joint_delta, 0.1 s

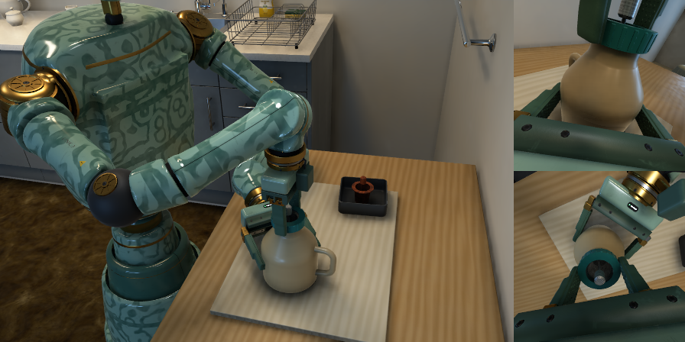R joints 83 19 -62 80 -162 140 174, 551 -107 162, 0 2 -100, -13 99 2, 61. L joints 62 15 -89 95 -6 -53 -84, 547 -103 69, 78 -57 -26, -59 -81 -1, 107. Torso joints 309. Base. Camera 889 -693 699, -47 70 -54, 85 53 -6

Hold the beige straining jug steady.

R501500498502496501499487 L497501501503497497502486 B500500500
